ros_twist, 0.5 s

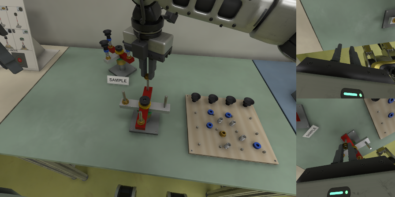R 424 47 977, 0 0 -100, -41 -91 0, 15. L 330 349 1052, 0 0 -100, -38 -93 0, 25. Base. Camera 115 9 1244, 62 7 -78, 12 -99 0

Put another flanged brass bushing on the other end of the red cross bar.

right_twist: {linear: {x: -0.001, y: -0.001, z: -0.038}, angular: {x: 0.00, y: 0.00, z: 0.00}}
right_gripper: {position: 0.000}
left_twist: {linear: {x: 0.000, y: 0.000, z: 0.000}, angular: {x: 0.00, y: 0.00, z: 0.00}}
left_gripper: {position: 0.025}
cmd_vel: {linear: {x: 0.000, y: 0.000}, angular: {z: 0.000}}
